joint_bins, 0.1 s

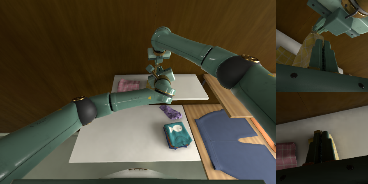R joints 83 11 -83 54 81 -86 -110, 667 -115 1325, 50 -8 -86, 1 -100 10, 3. L joints 59 -5 -82 77 5 -89 -40, 569 -114 1347, 98 -9 -18, 1 -88 48, 3. Torso joints 659. Base. Head 0 48. Camera 91 0 1695, 67 0 -74, 0 -100 0

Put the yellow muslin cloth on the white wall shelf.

126 130 127 129 126 129 127 7 127 123 127 120 124 131 132 0 128 128 128 128 128 128
